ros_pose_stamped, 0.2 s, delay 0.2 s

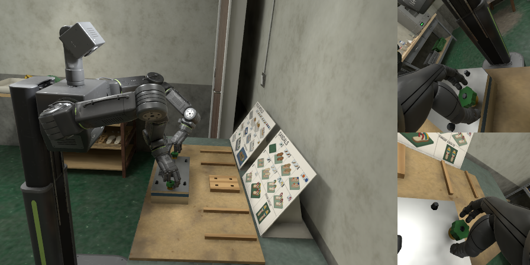R 424 -75 99, 0 -1 -100, 70 -71 1, 50, tips 9 8 104, 21 71 105, 3 70 105, -8 34 50, -18 34 47. L 425 201 98, 0 0 -100, 71 71 0, 50, tips 16 -8 104, 21 -71 105, 4 -70 104, -8 -35 50, -18 -34 45. Base. Camera 486 -1098 714, 4 93 -36, 100 -2 6
right_pose: {position: {x: 0.4244, y: -0.0746, z: 0.0991}, orientation: {x: 0.925, y: 0.381, z: 0.000, w: 0.003}}
right_gripper: {position: 0.0500}
right_thumb: {thumb_x: 0.0094, thumb_y: 0.0082, thumb_z: 0.1040}
right_index: {index_x: 0.0213, index_y: 0.0711, index_z: 0.1053}
right_middle: {middle_x: 0.0035, middle_y: 0.0704, middle_z: 0.1054}
right_ring: {ring_x: -0.0080, ring_y: 0.0340, ring_z: 0.0503}
right_little: {little_x: -0.0180, little_y: 0.0338, little_z: 0.0467}
left_pose: {position: {x: 0.4248, y: 0.2013, z: 0.0977}, orientation: {x: 0.382, y: 0.924, z: 0.000, w: 0.002}}
left_gripper: {position: 0.0497}
left_thumb: {thumb_x: 0.0158, thumb_y: -0.0082, thumb_z: 0.1040}
left_index: {index_x: 0.0206, index_y: -0.0706, index_z: 0.1050}
left_middle: {middle_x: 0.0043, middle_y: -0.0703, middle_z: 0.1044}
left_ring: {ring_x: -0.0081, ring_y: -0.0350, ring_z: 0.0500}
left_little: {little_x: -0.0184, little_y: -0.0339, little_z: 0.0452}
base: {forward: 0.0000, left: 0.0000, turn_left: 0.000}

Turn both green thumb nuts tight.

right_pose: {position: {x: 0.4249, y: -0.0746, z: 0.1058}, orientation: {x: 0.925, y: 0.381, z: 0.000, w: 0.002}}
right_gripper: {position: 0.0466}
right_thumb: {thumb_x: 0.0122, thumb_y: 0.0088, thumb_z: 0.1045}
right_index: {index_x: 0.0197, index_y: 0.0691, index_z: 0.1053}
right_middle: {middle_x: 0.0047, middle_y: 0.0689, middle_z: 0.1054}
right_ring: {ring_x: -0.0080, ring_y: 0.0344, ring_z: 0.0537}
right_little: {little_x: -0.0180, little_y: 0.0337, little_z: 0.0481}
left_pose: {position: {x: 0.4249, y: 0.2010, z: 0.1047}, orientation: {x: 0.383, y: 0.924, z: 0.000, w: -0.001}}
left_gripper: {position: 0.0470}
left_thumb: {thumb_x: 0.0132, thumb_y: -0.0095, thumb_z: 0.1040}
left_index: {index_x: 0.0200, index_y: -0.0691, index_z: 0.1049}
left_middle: {middle_x: 0.0053, middle_y: -0.0696, middle_z: 0.1049}
left_ring: {ring_x: -0.0081, ring_y: -0.0342, ring_z: 0.0544}
left_little: {little_x: -0.0181, little_y: -0.0333, little_z: 0.0489}
base: {forward: 0.0001, left: -0.0001, turn_left: -0.001}
